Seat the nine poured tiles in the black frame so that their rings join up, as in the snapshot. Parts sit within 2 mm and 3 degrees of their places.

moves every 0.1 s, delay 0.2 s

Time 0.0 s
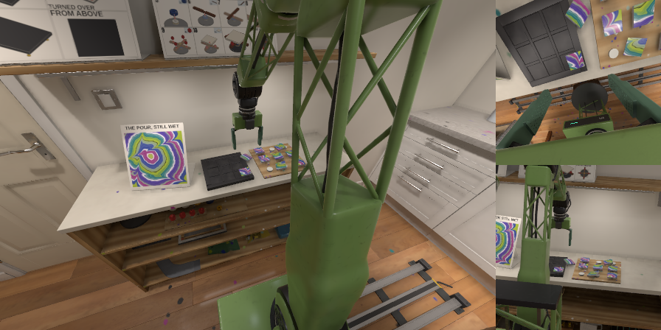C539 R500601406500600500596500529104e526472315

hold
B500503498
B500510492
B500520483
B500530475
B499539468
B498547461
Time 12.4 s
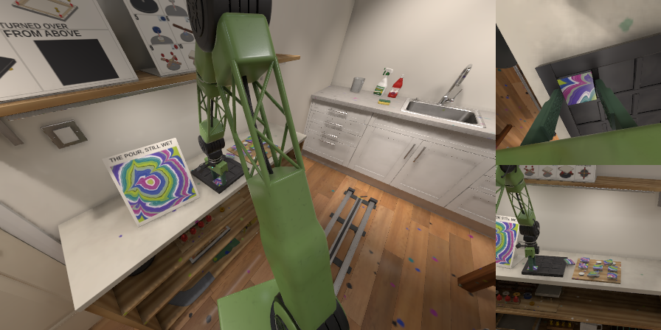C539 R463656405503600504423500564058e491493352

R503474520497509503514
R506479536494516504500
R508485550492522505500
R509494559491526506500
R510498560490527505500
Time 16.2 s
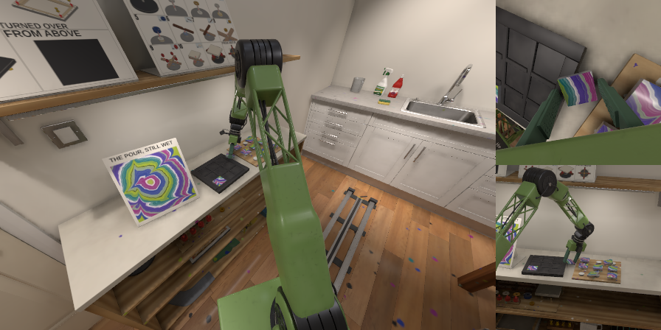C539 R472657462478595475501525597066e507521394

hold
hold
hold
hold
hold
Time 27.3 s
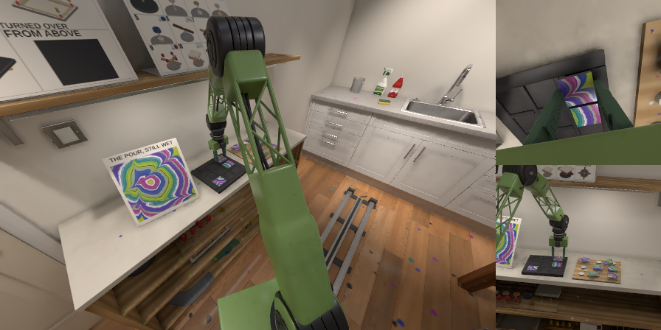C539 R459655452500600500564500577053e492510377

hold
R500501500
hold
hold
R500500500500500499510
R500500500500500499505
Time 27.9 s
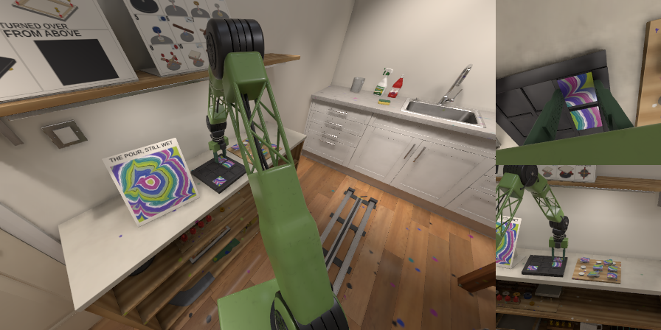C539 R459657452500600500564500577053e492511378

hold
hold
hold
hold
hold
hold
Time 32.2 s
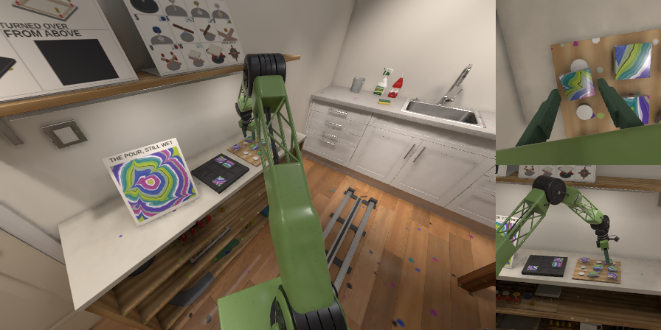C539 R504653512515597521582500442066e513530403

R501505501
R500505500
R500503500
hold
hold
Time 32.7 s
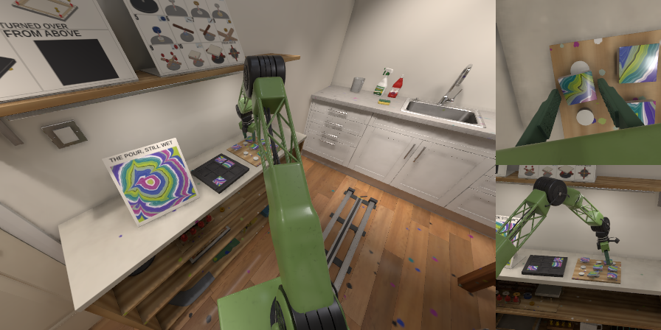C539 R504656513515597521582500442066e513531405

R500500500500500500474
hold
hold
hold
hold
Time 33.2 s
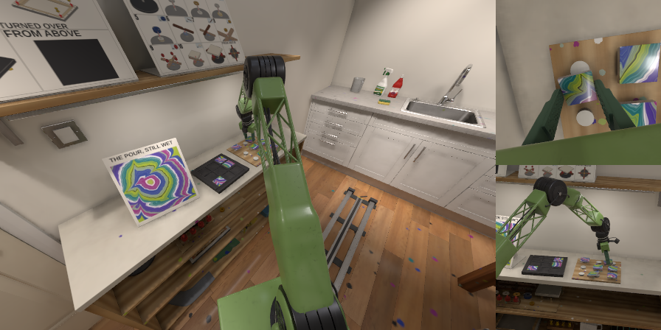C539 R504656513515597521582500442053e513531405

hold
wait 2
R500492500
R499483498500499500500
R496476491498493499500
R491475483496485498500
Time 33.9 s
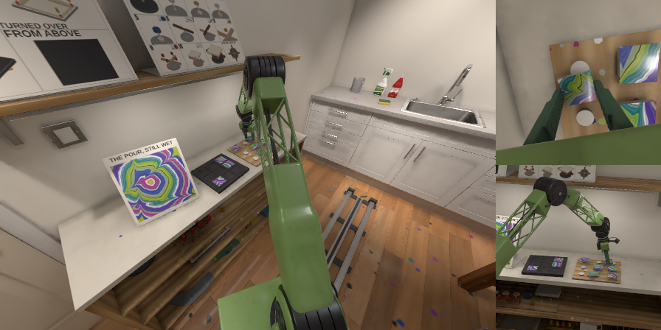C539 R504655513515597521582500442053e513531404

R483479470494473496500
R476486459493464495500
R473493453492459494500
R474497452491458494500
R473500451491457495500
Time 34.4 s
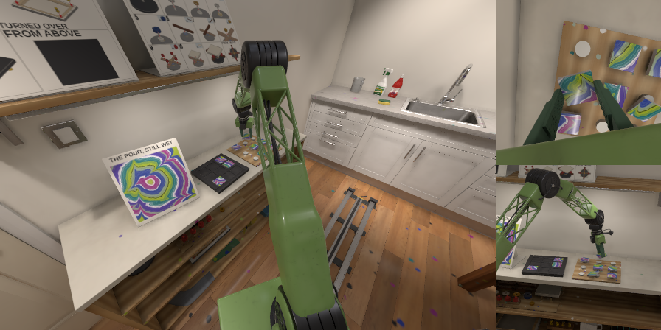C539 R497644501512597519597492477053e511520394

R473500451492457496500
R473500451493457496500
R473500452493457496500
R473500452493457497500
R473501452493457498500
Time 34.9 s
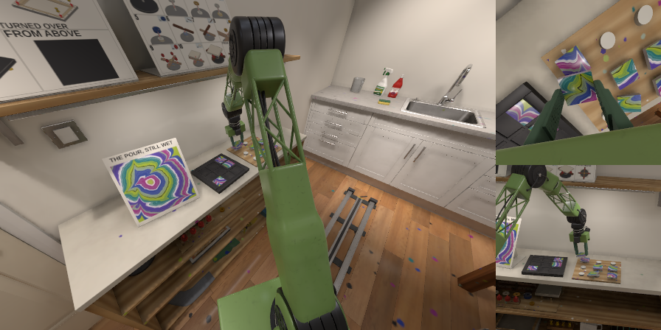C539 R483644475509599514583485554053e504509380

R473500452493456498500
R473500451494456498500
R473500451494456499500
R473501451494457500500
R473503453495457500500
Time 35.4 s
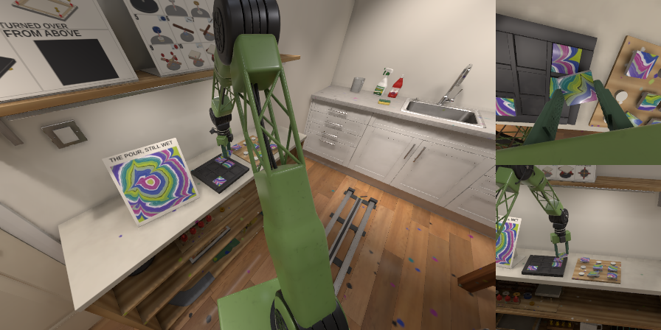C539 R469644449505600508516491598053e498500367

R473506452496456500500
R473511453496457501500
R479515462497466501500
R486516475498477501500
R493513488498488501500
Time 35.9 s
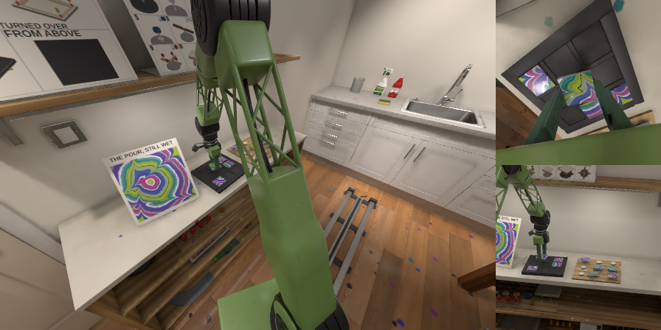C539 R454647423501600502440499580053e491496356

R497508496
R500503499
R500501500500500500500
hold
hold
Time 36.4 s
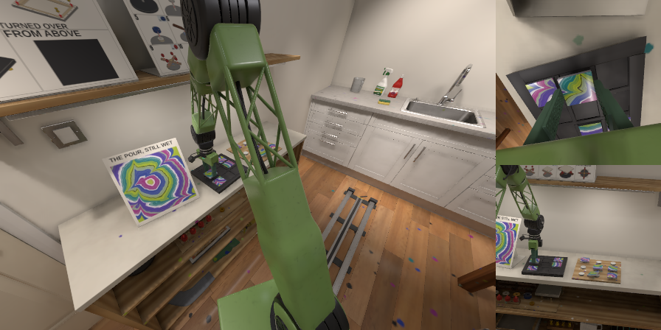C539 R450652416500600500423500564053e487497356

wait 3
R500501500
R500503500
R501505500
R501506500
R500506500
R500505500
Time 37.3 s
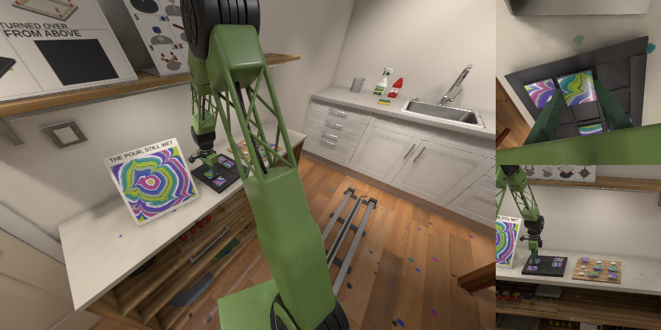C539 R451654416500600500424500564053e486498357

R500505500
R500504500
R500503500
hold
hold
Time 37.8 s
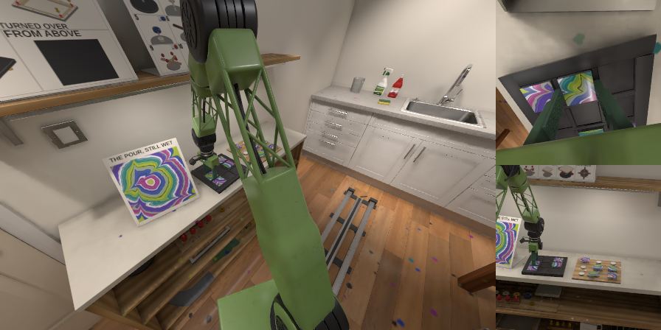C539 R451656416500600500424500564053e486499358

R500501500501499500510
R500501500501499500505
hold
hold
hold
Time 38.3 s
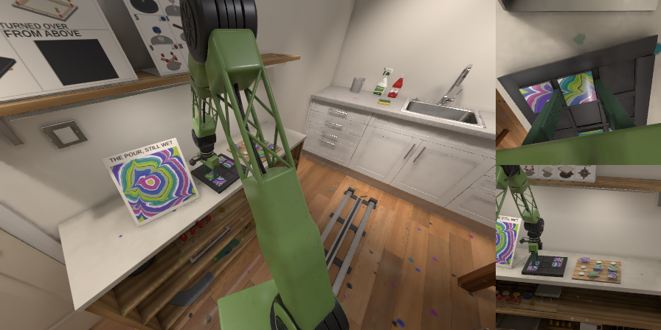C539 R451657416500600500423500564058e485499358

hold
R500491500
R501481501
R507475507
R514476516499501500514
R525480528
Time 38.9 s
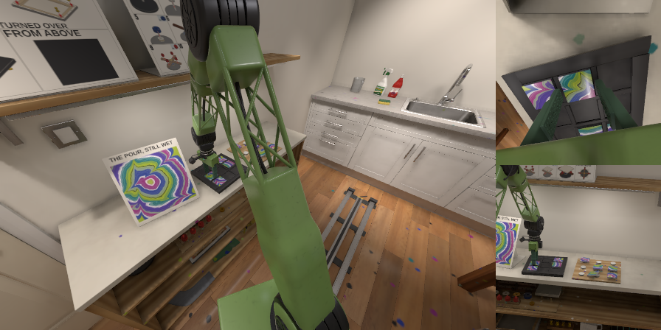C539 R451651417500600501423499564058e488496355

R534486539500501500500
R539494545500502500500
R541498547
R542500548500501500500
R542500548501501500500
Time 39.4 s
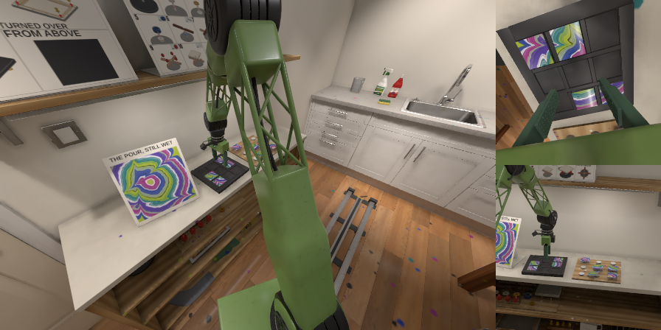C539 R465644432500600500424500566072e498496360

R541501547501502499500
R541500547
R541501547500502500500
R542500548
R542500548500501500500
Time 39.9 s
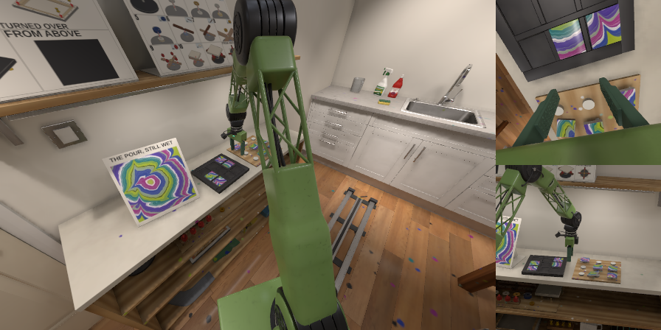C539 R489644460500600500426500567072e513505378

R541501547501502499500
R541501547501502499500
R541502547
R540506545500501500500
R536508541500502500500
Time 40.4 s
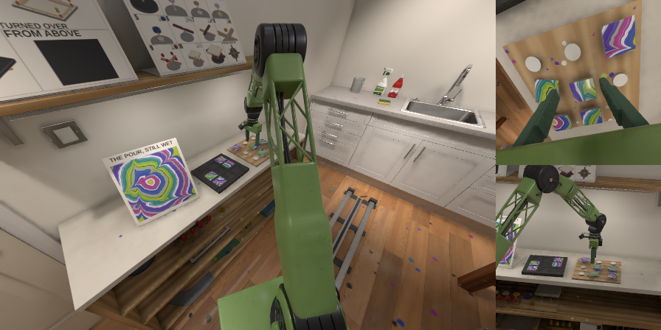C539 R512644486500600500428500570072e525517393

R526509531
R516509519
R507507508
R503504503
hold
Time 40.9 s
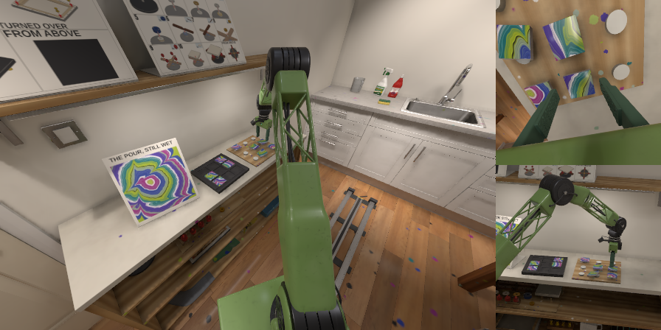C539 R526648502500600499429500571072e531527403

hold
hold
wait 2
R499505500501500500500
R499510500501500500497
R499513500
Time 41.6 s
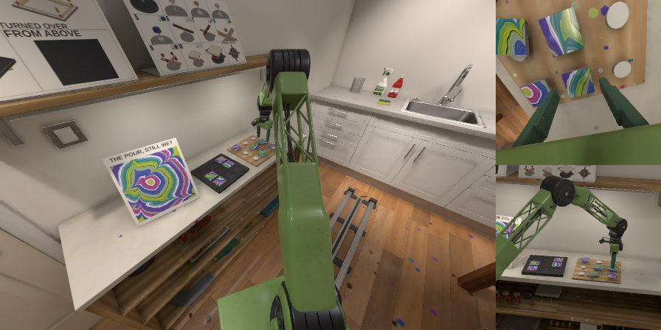C539 R526649502500600500430500571072e531527403

R500513500500500500495
R500511500
R500508500
hold
hold
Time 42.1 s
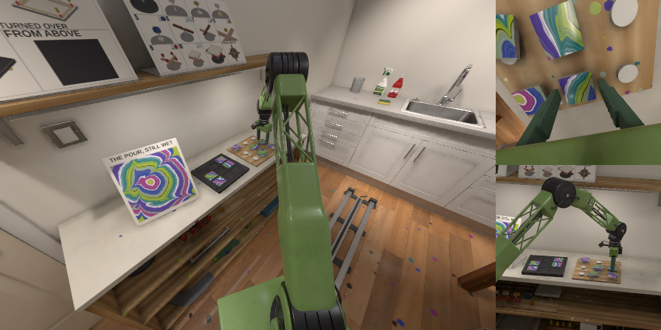C539 R526655502500600500429500571066e531529405

R500500500500500500474
hold
hold
hold
hold
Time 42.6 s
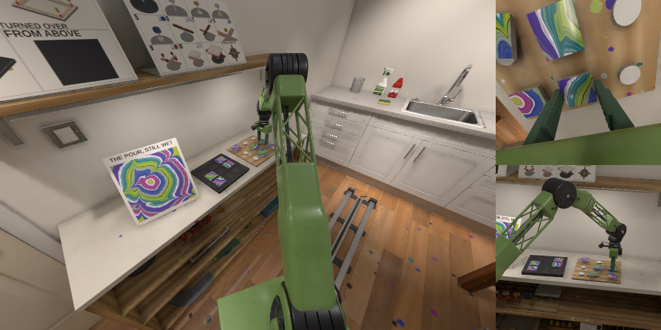C539 R526656502500600500429500571054e531530405

hold
R500491500
R499483499
R493477493500504500500
R484477486500508500500
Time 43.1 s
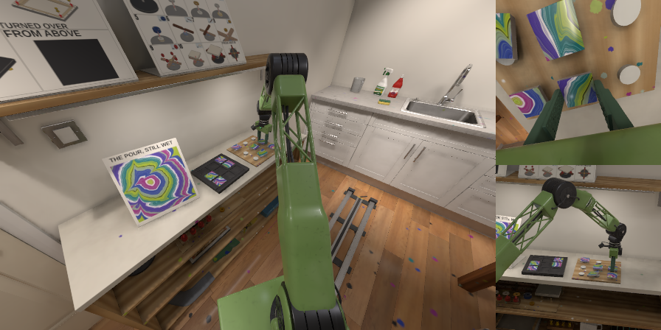C539 R526653502500600500429500571053e531528404

R471481475500513500500
R460486466500519500500
R453494461499522500500
R452497459499523500500
R452500458500523500500
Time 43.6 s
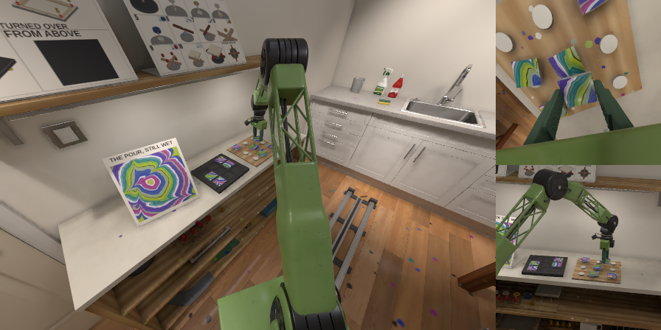C539 R512644490500600501448499586053e522516392

R452500458500523500500
R452499459499523501500
R452500459499523501500
R451499458500523500500
R451500458499523500500
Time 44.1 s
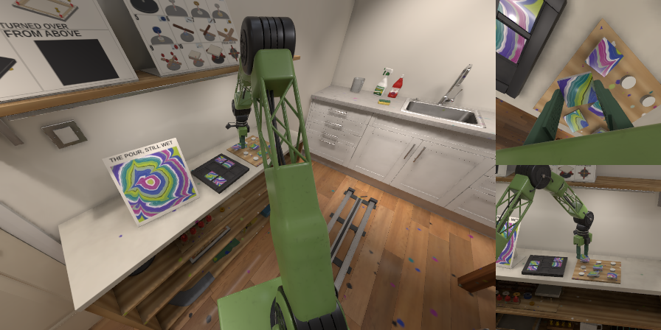C539 R489644470500600501485499599053e511509382

R452500459499523501500
R452500459499523501500
R451501458500524500500
R452503459500523500500
R454508460500522501500
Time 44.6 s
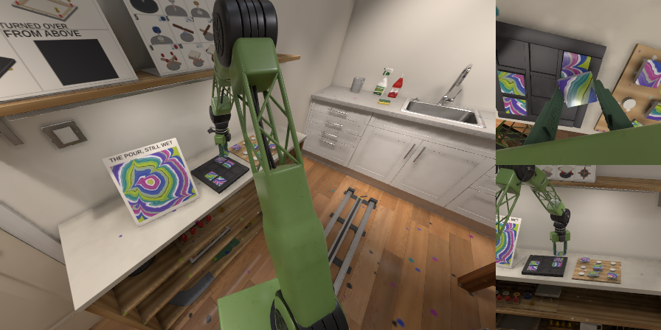C539 R460644446500600500532500595053e493502367

R458513464499520501500
R469516473499515500500
R481516484500510500500
R491512493
R497506498
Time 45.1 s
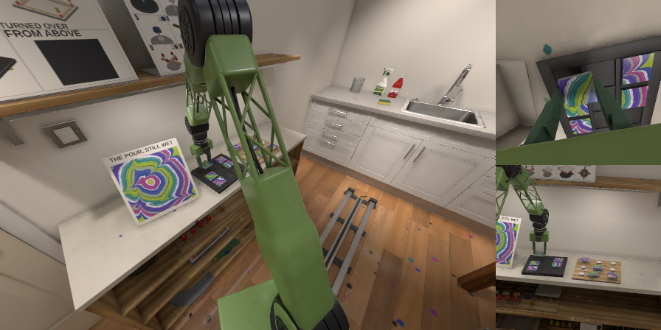C539 R440649429500600500561499579053e482502361

R500502500
hold
hold
R500500500
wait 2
R500501500
R500503500499500500500
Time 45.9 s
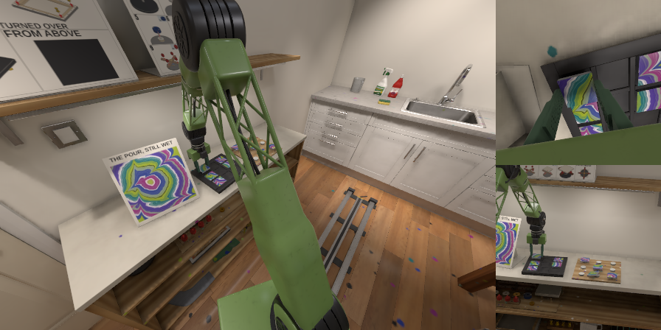C539 R438653427500600501564500577053e480503361

R500505500
R500506500
R500506500
R500506500
R500505500
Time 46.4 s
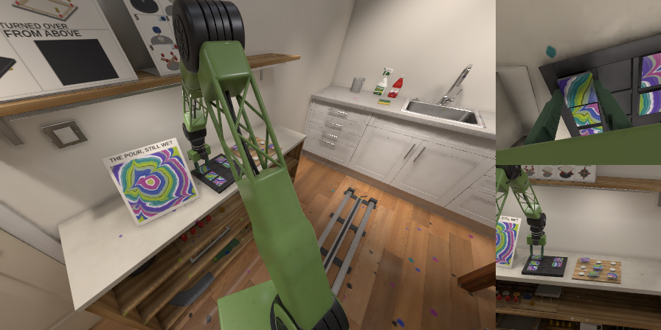C539 R438655427500600500564500577053e479505363

R500503499
R500502500
R500501500
hold
hold
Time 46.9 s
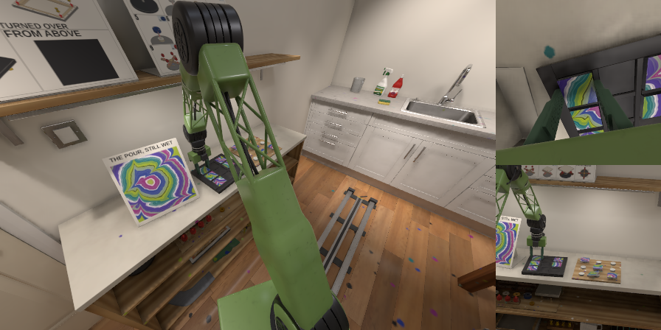C539 R438657427500600500564500577053e478505364

R500500500500500500510
R500500500500500500505
hold
hold
hold
hold
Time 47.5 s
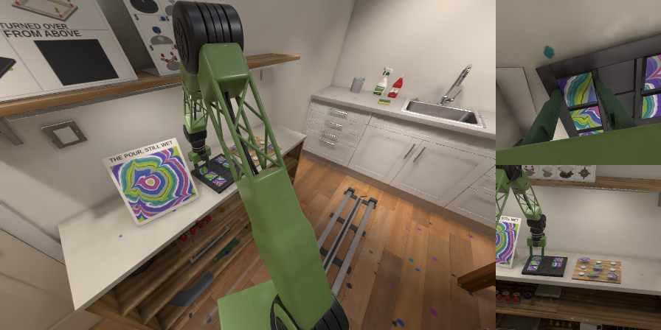C539 R438657427500600500564500577057e479505364

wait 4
R499492500
R500483501500499500500
R506475507500495500500
R513475517500488500514
R522479529500478500500
R529486539500471500500
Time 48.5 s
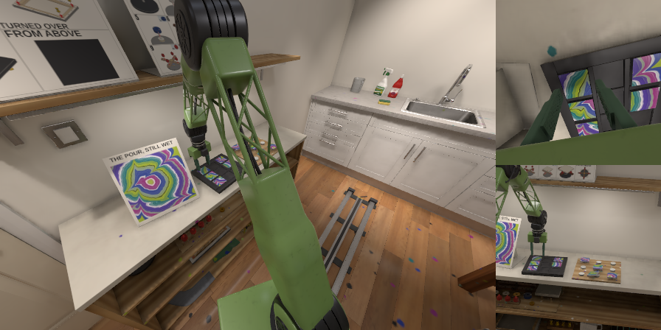C539 R439649429500600500560500580058e481503361

R532494545500467500500
R533498545500466500500
R534500545501466500500
R534501546501466500500
R534501546501465500500
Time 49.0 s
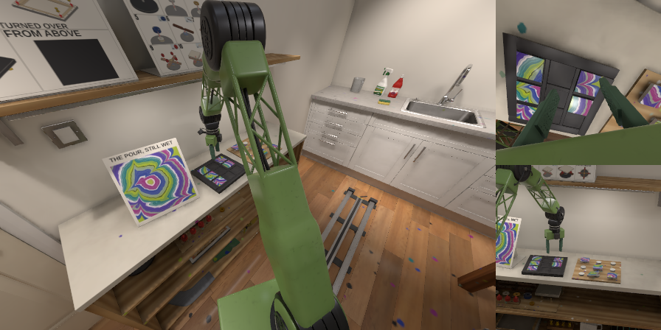C539 R457644453500600499501501600072e493506372

R533501545500465500500
R533503545500466500500
R533506545501466500500
R530508540501470500500
R521509529501478500500
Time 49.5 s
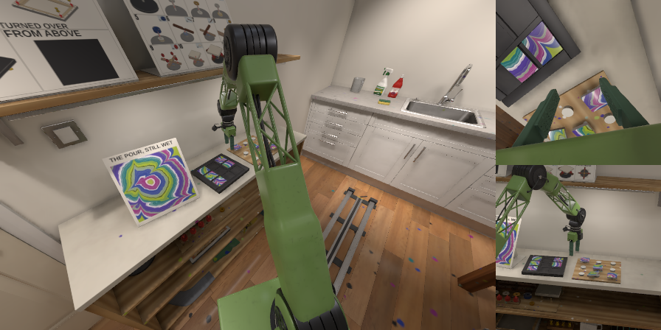C539 R475645477499600499441500581072e503515387

R512509517501487500500
R505506507
hold
R499501499
hold
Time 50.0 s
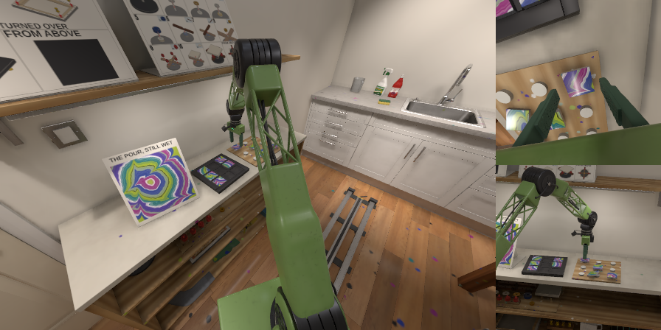C539 R481649486499600500425500566072e506520393

hold
R500500500
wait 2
R500505501500499499500
R500510501500499499497
R500513501
R500512500500500500496
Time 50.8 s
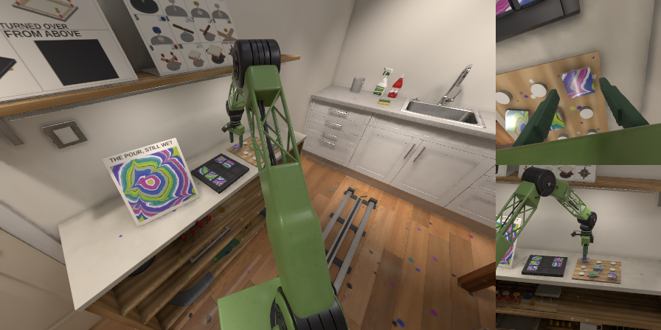C539 R481651486500600500424500565070e506521394

R500510500
R500508500
hold
R500502500
R500500500500500500474
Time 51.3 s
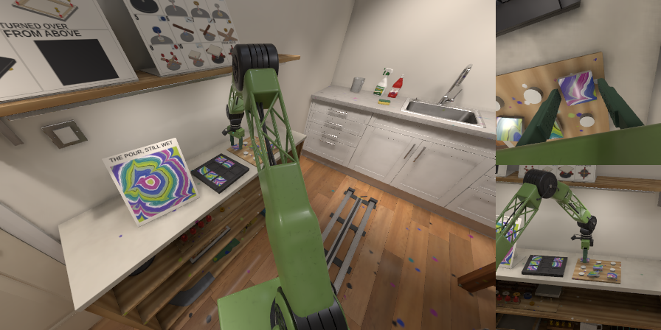C539 R481655486500600500424500565066e505523396

R500500500
hold
hold
hold
hold
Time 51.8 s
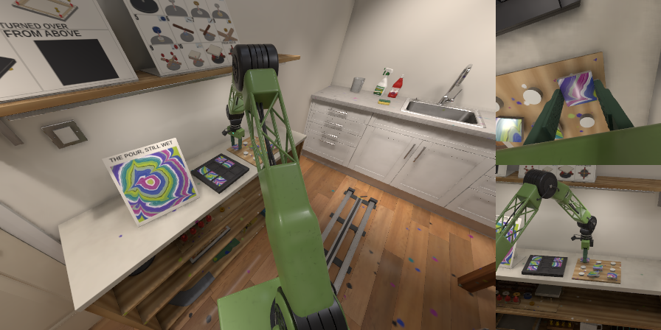C539 R481656486500600500424500565053e505523396

R500492500
R500484498500501500500
R500478491500507500500
R501477482500515500500
R502481468500526500500
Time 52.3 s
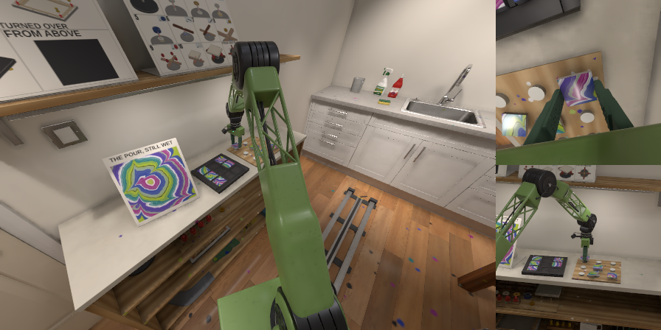C539 R481651485500600500425500567053e505522394

R503487457500535500500
R503493451500539500500
R503497450500539500500
R503500451499539500500
R503502451499539500500
